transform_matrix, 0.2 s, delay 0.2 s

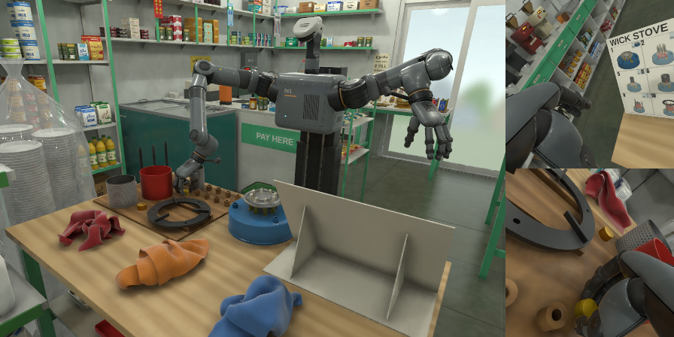R 533 -313 28, -4 -15 -99, 96 -27 0, 20, tips 17 28 123, 25 64 124, 6 65 124, -13 40 65. L 399 522 332, 0 0 -100, -70 -71 0, 96, tips 17 13 122, 29 -106 123, 6 -107 125, -18 -107 121. Camera 1417 636 579, -78 -53 -33, -57 82 2
right matrix: 0.263 0.964 -0.043 0.533 0.952 -0.267 -0.153 -0.313 -0.159 -0.001 -0.987 0.028; gripper: 0.020; thumb: 0.017 0.028 0.123; index: 0.025 0.064 0.124; middle: 0.006 0.065 0.124; ring: -0.013 0.040 0.065
left matrix: 0.711 -0.703 -0.001 0.399 -0.703 -0.711 0.003 0.522 -0.003 -0.001 -1.000 0.332; gripper: 0.096; thumb: 0.017 0.013 0.122; index: 0.029 -0.106 0.123; middle: 0.006 -0.107 0.125; ring: -0.018 -0.107 0.121

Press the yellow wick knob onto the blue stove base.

right matrix: 0.264 0.964 -0.044 0.533 0.951 -0.267 -0.152 -0.312 -0.159 -0.002 -0.987 0.036; gripper: 0.005; thumb: 0.018 0.044 0.119; index: 0.024 0.055 0.122; middle: 0.006 0.057 0.121; ring: -0.013 0.040 0.061
